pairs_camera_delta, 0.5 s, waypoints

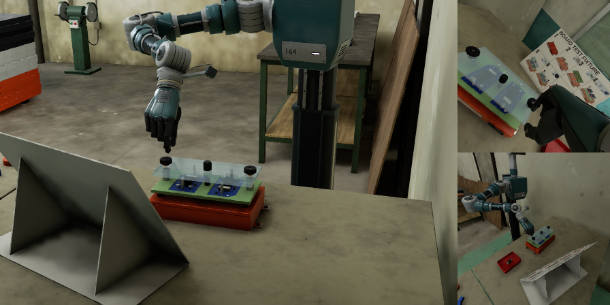R -146 -19 1357, -1 93 37, -18 36 -91, 15, tips 16 25 123, 16 67 124, 6 43 71, -10 41 63, -21 40 57. Base. Camera 624, 0 -93 -37

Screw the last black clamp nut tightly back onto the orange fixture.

position x=-4 y=+23 z=-39 rotation rx=-0.1 ry=-22.8 rz=-9.4 grip=+10 thumb thumb_x=+0 thumb_y=-6 thumb_z=+1 index index_x=-1 index_y=+7 index_z=+1 middle middle_x=+0 middle_y=+0 middle_z=+2 ring ring_x=+0 ring_y=-1 ring_z=+3 little little_x=+0 little_y=+0 little_z=+3 | base forward=+0 left=+0 turn_left=+0.0
